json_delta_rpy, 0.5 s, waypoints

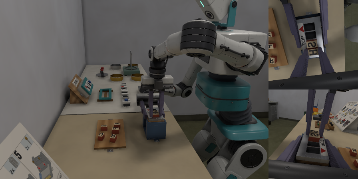R 364 107 88, -10 98 -17, 99 10 1, 70. L 361 136 111, 0 0 -100, -100 -10 0, 29. Base. Camera 456 997 505, 0 -95 -31, -100 0 0

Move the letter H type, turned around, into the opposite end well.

{"right": {"position": {"x": 0.6, "y": -0.6, "z": -3.8}, "rotation": {"roll": -1.4, "pitch": 0.2, "yaw": 0.2}, "grip": 0.39}, "left": {"position": {"x": 0.9, "y": 0.7, "z": -2.0}, "rotation": {"roll": -0.1, "pitch": 0.1, "yaw": 0.0}, "grip": 0.34}, "base": {"forward": -0.2, "left": -0.1, "turn_left": 0.0}}
